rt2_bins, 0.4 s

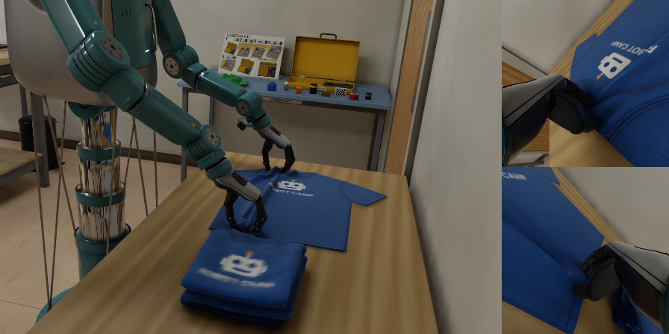R 504 -222 16, 1 0 -100, 100 1 1, 32, tips 15 23 124, 21 71 125, 4 70 125. L 501 205 16, 1 0 -100, -100 -1 -1, 33, tips 15 -22 124, 21 -71 125, 4 -70 125. Base. Camera 734 -1232 535, -20 92 -34, 97 24 7

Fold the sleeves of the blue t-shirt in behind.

0 128 128 128 128 128 128 254 130 150 123 128 115 125 128 121 126 128 128 129 128 128 128 250 129 106 123 128 141 125 128 135 126 128 128 128
